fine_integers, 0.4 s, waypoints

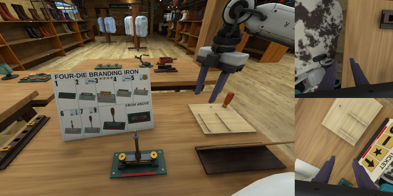R 374 -382 207, 0 1 -100, -100 -9 0, 54. L 340 310 98, 0 0 -100, 99 -13 0, 38. Base. Head -24 36. Camera 150 -35 445, 74 -33 -59, -41 -91 0
37443,-38215,20670,-23138,21161,103,5381,34019,30966,9845,23622,20650,36,3809,0,0,0,-4181,6282

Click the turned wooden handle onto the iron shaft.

39547,-52761,18655,-23474,20834,1,5381,34013,30965,9818,23635,20660,42,3809,-3,-3,-2,-4158,6288
